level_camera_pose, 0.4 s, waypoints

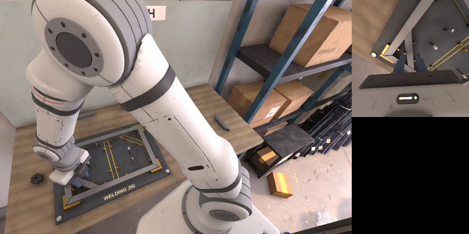R -268 622 244, 0 100 0, 30 0 95, 30. Base. Camera 671, 8 73 68, 99 -12 0
R433655311500600500530500595030 B500500500

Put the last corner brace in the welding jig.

R452647323501600500539500592036
